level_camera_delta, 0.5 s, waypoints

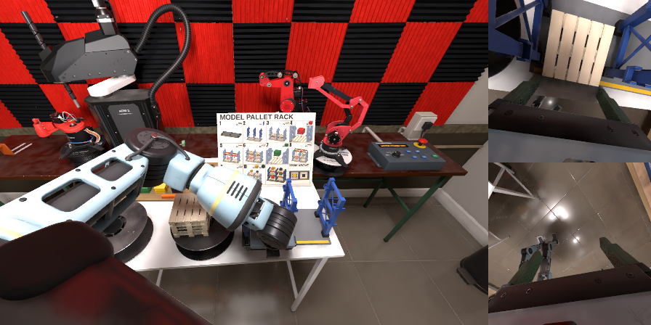R 473 292 -57, 1 100 0, 89 -1 -45, 110. L 72 577 287, 0 96 27, 100 -1 1, 108. Base. Head 27 40. Camera 605, 0 64 77, 100 0 0

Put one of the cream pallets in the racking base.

R500500500 L500500498499500501474 B500500500
